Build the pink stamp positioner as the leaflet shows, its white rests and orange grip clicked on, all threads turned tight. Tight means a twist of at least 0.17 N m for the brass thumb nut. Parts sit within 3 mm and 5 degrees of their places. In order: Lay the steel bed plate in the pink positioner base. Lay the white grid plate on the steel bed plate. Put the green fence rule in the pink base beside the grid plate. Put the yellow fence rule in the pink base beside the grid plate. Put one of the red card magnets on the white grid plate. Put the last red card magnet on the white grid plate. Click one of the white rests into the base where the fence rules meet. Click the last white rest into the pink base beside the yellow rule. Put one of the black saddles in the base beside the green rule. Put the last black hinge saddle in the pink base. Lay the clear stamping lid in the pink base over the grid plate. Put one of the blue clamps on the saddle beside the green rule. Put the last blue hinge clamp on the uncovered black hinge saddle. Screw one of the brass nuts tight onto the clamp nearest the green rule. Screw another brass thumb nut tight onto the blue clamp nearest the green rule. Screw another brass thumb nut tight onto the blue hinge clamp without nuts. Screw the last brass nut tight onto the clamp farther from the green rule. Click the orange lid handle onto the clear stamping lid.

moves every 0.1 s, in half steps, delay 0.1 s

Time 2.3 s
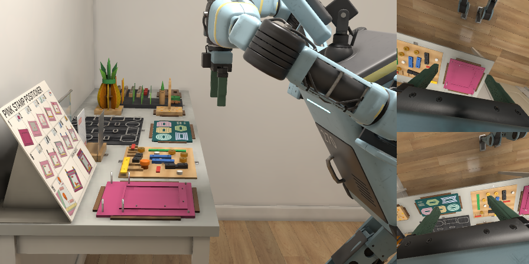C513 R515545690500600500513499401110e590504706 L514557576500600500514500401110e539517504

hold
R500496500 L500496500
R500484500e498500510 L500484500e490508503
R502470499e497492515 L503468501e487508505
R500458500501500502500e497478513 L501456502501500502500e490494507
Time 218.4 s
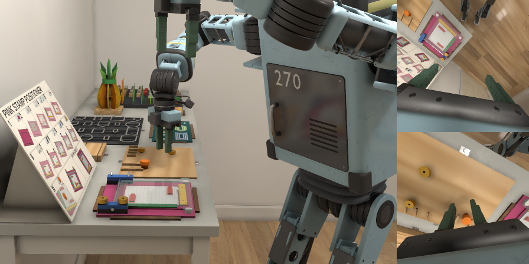C513 R477608631500600500570500428034e503517692 L490522519500600500556500417110e544499476

R517510599500452500500
R516514588502464499500
R511514571500478500500
R507514548500490500500
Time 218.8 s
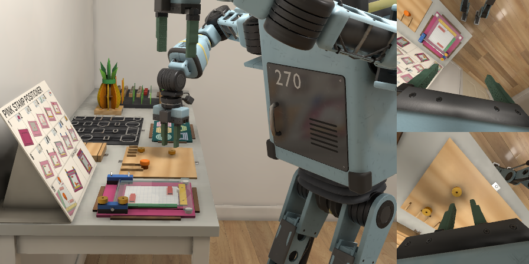C513 R480610651500600500588499453034e520512700 L490522519500600500556500417110e545499476

R503512528
R501508511
R501504502e503506501
R499502498
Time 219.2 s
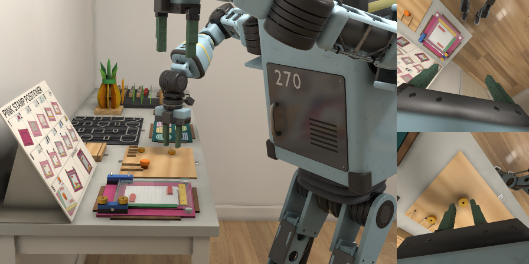C513 R481613657500600500590499456034e523510701 L489522519500600500556500417110e545499476

hold
hold
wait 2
R502506499
R502512499500502500500
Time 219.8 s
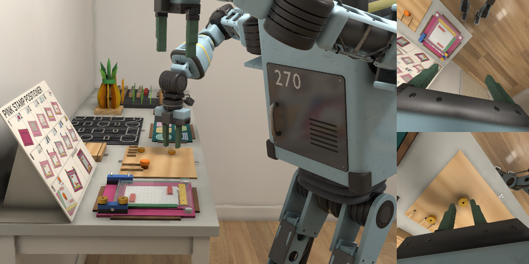C513 R481613657500600500590500455034e523511701 L489522519500600500556500417110e545499476

R499518498500504500500
R499520498500504500500
R500518500
R500512500500502500494
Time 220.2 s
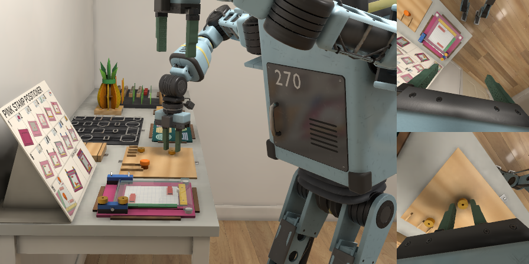C513 R481616656500600500589500453034e521512700 L489522519500600500556500417110e545499476

hold
R500500500500500500494
hold
R500500500500500500494
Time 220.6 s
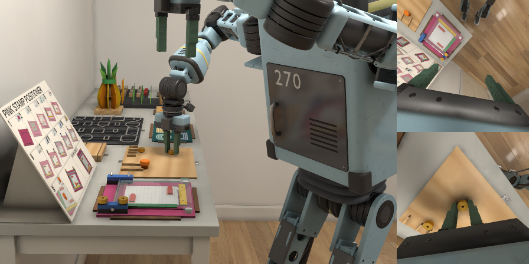C513 R481618656500600500588500453024e520512700 L490522519500600500556500417110e545499476

hold
R500498500500500500494
R500494500
R499488498500498500500
R496478493500490500500
R494470483500478500500
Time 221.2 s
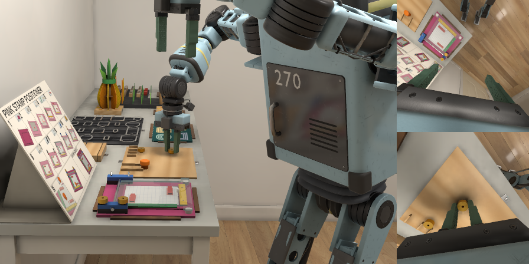C513 R481616656500600500588500453024e520512700 L489522519500600500556500417110e545499476

R485468465500456500500e489504496
R476470447500434500500e470510490
R465474430500414500500e445512481
R461480419500400500500e428520469
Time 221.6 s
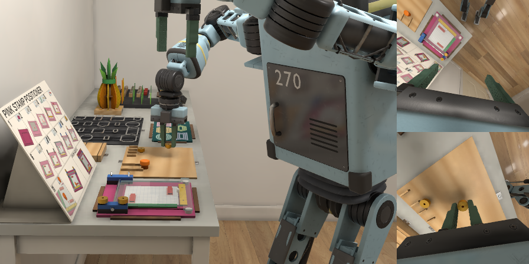C513 R478610649500600500599500484024e518512699 L490522519499600500556500417110e545499476

R456484413500394500500e424526465
R455486411500392500500
R455488411498390501500
R457490412498392501500
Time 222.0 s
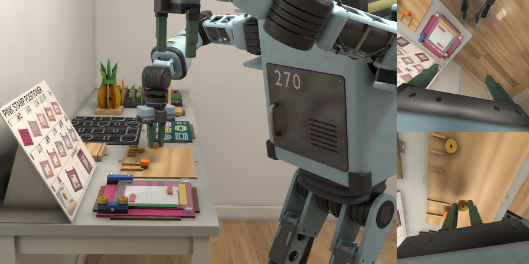C513 R469606630501600500581499558024e501517691 L489522519500600500556500417110e544499476

R457490412500390500500
R456492413500392500500
R455492411498390501500
R457494412498392501500e440510425
